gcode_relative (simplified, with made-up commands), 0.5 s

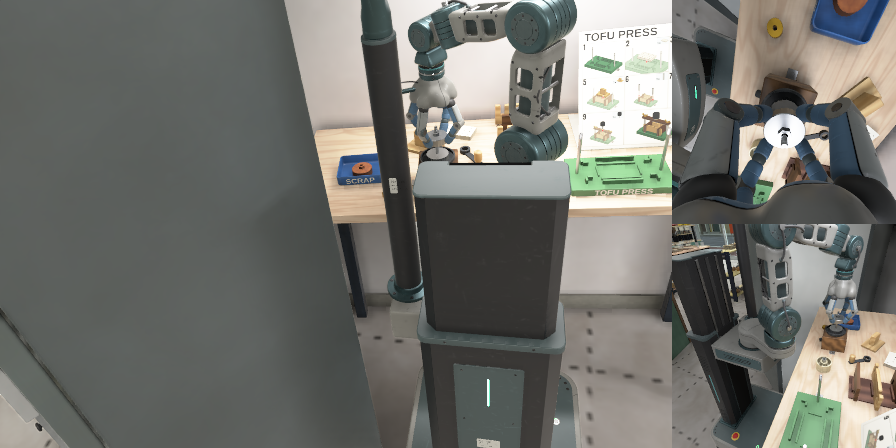R 374 152 145, 0 0 -100, 92 -40 0, 50, tips 0 -33 157, 34 0 157, 0 35 157, -34 0 157. Base. Camera -867 -30 891, 73 29 -62, 24 -96 -17

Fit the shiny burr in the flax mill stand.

G91 G1 X0.8 Y1.1 Z-33.3 A0.0 B0.0 C0.0 S35.4
M100 (index) -0.2 0.0 -1.0
